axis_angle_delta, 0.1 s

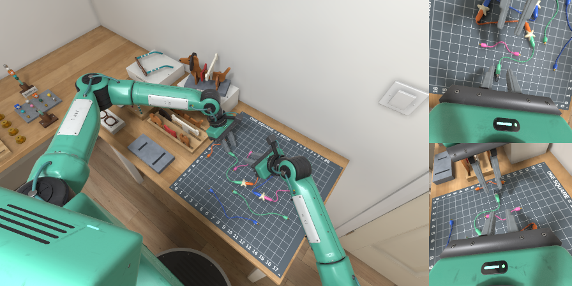R 590 53 878, 11 75 -65, 99 -15 0, 23. L 591 150 866, 1 -43 -90, -100 -1 0, 28. Base. Camera 183 -135 1637, 41 37 -83, 63 -77 -3

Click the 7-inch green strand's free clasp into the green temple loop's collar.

right position: -0.3 -5.3 2.2; rotation: -0.55 0.16 -0.82 7.9; gripper: 6.3
left position: -0.5 -2.2 2.8; rotation: -0.42 0.91 -0.02 0.1; gripper: 6.8
base: 0.0 0.0 0.0
